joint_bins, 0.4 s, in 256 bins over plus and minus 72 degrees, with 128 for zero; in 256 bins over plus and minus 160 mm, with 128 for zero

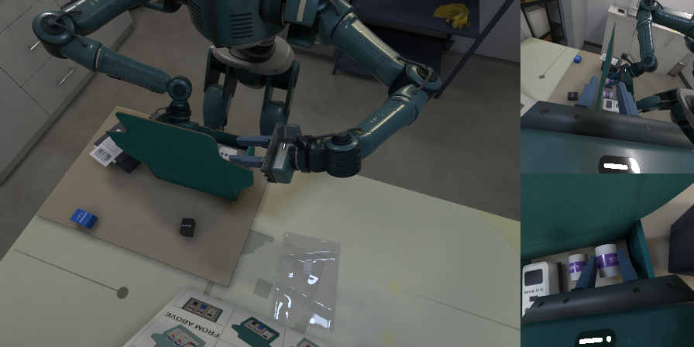R joints 90 21 -118 122 -147 78 114, 431 -45 78, 65 5 -76, 7 -100 0, 36. L joints 66 67 -58 97 -36 67 -67, 466 199 313, 6 -94 -34, -100 -7 0, 35. Torso joints 348. Base. Camera 743 356 810, -43 -17 -89, -36 93 -1

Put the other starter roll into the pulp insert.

127 128 128 125 129 126 127 60 128 128 128 128 128 128 128 82 128 128 128 128
